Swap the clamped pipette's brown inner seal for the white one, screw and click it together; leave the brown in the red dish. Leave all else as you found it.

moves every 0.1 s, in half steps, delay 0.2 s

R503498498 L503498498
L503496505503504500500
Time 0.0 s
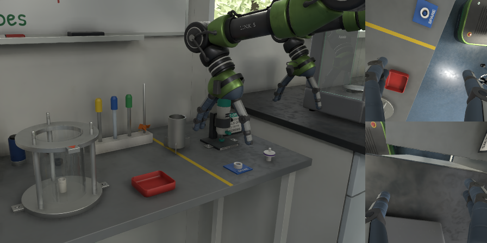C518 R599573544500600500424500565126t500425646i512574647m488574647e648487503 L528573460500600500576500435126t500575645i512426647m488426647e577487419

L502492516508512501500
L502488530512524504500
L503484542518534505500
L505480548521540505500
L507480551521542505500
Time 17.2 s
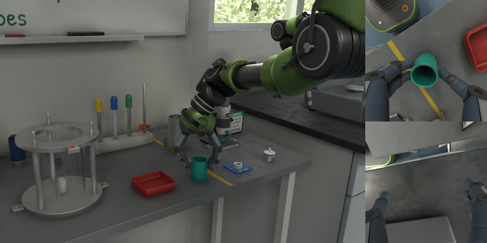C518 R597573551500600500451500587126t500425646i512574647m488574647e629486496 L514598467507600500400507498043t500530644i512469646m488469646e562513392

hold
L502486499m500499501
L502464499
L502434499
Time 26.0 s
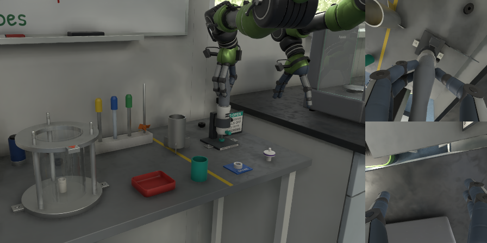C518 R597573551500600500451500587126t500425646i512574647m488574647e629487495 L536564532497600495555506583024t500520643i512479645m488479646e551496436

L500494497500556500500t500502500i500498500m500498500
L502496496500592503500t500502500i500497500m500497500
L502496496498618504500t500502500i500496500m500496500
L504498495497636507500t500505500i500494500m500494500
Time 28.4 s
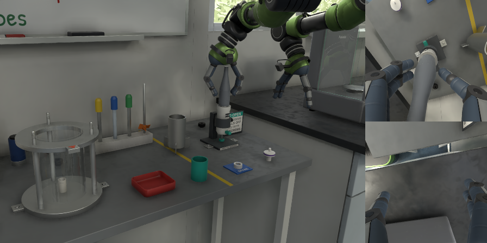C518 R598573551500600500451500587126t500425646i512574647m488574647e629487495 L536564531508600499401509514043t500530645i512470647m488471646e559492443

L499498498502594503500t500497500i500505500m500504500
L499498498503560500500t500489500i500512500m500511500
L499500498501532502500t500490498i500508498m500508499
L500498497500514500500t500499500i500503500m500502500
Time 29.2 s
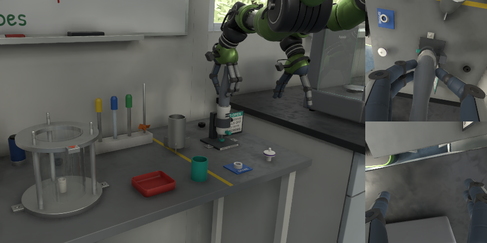C518 R598573551500600500451500587126t500425646i512574647m488574647e629487495 L536563531504600495438506578028t500523644i512478646m488478646e558498435

hold
Lt500465481i500531486m500530487
Lt500471486i500527489m500525490
L500494497t500472487i500525490m500524491
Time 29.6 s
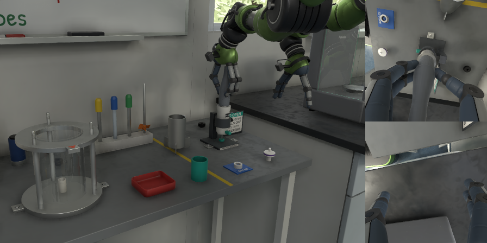C518 R598573551500600500451500587126t500425646i512574647m488574647e629487495 L536563531504600495438507578024t500521644i512479646m488479646e558498435

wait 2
L499494496503472500500
L499494496502440499500
L499494496500404500500
L499494496499378498500t500468483i500528487m500527488
L499494496499364498500t500464479i500531485m500530486
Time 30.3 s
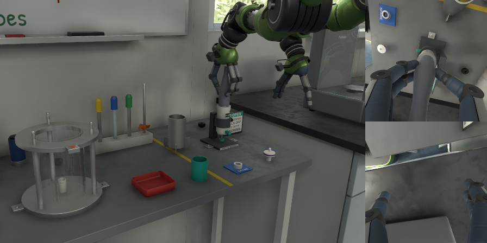C518 R598573551500600500451500587126t500425646i512574647m488574647e629487495 L536563531505600496424507565024t500521644i512480646m488479646e559497437

L500494493499356496500t500461476i500534483m500533484
L500494493501354492500
L500494493502354489500
L503494493504354488500t500462477m500533483
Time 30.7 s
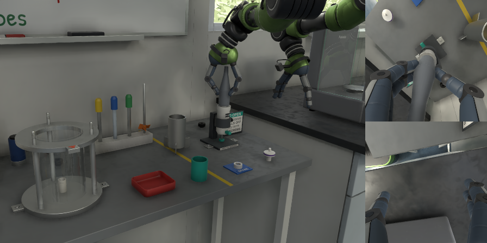C518 R597573551500600500451500587126t500425646i512574647m488574647e629487495 L536563531509600501401509495024t500520643i512480646m488479646e558488448

L503492493505354489500
L504492495507354493500
L505492497507354495500
L506492498505354497500
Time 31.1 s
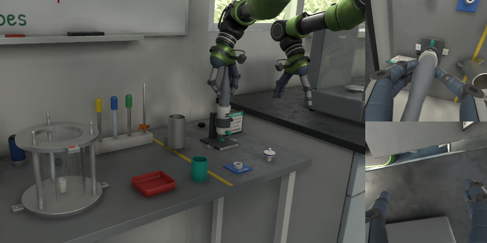C518 R597573551500600500451500587126t500425646i512574647m488574647e629487495 L536563530509599512437515424023t500520643i512479646m488479646e554479455

L506492498503352498500t500463478i500535481m500534482
L506492501502352496500
L504492502503352498500
L502492503502354496500
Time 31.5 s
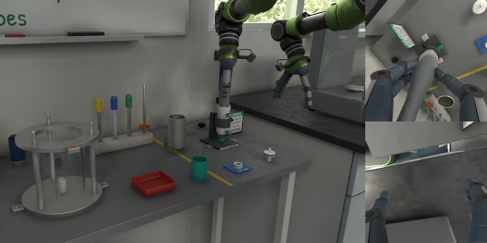C518 R598573551500600500451500587126t500425646i512574647m488574647e629487495 L536563530496599517513517402023t500520643i512479646m488479646e551476458

L502492503502354496500
L501492504500352493500
L498492504500352490500
L497492502501352487500
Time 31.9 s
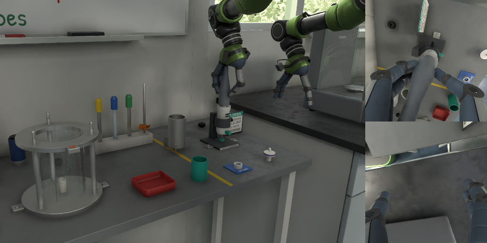C518 R598573551500600500451500587126t500425646i512574647m488574647e629487495 L537563530487599510574516435023t500520643i512479646m488479646e549478456

L497492502504352488500
L496492501506352488500
L496492501508356490500
L496492498507376493500
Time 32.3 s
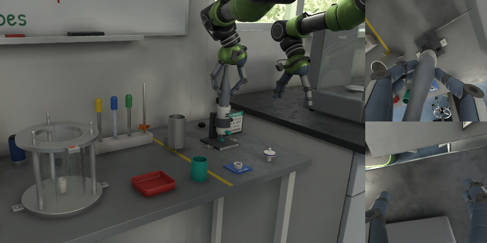C518 R598573551500600500451500587126t500425646i512574647m488574647e629487495 L537563531489599498599511511023t500520643i512479646m488479646e548486448

L496492498505400497500
L499492498504436499500
hold
hold
